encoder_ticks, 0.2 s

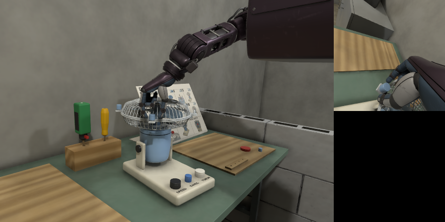R joints 87 23 -114 119 43 -45 58, 392 72 232, -1 0 -100, 51 86 0, 15, tips 13 20 105, 13 59 106, 5 36 62, -8 34 55, -18 33 48. Torso joints 782. Base. Camera -127 381 363, 81 -55 -20, -56 -83 4
3040,2315,756,3402,2533,1540,2703,15,13,20,105,13,59,106,5,36,62,-8,34,55,-18,33,48,782,0,0,2048

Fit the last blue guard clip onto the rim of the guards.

3046,2317,758,3408,2539,1538,2703,15,13,20,105,13,59,106,5,36,62,-8,34,56,-17,33,50,782,0,0,2048
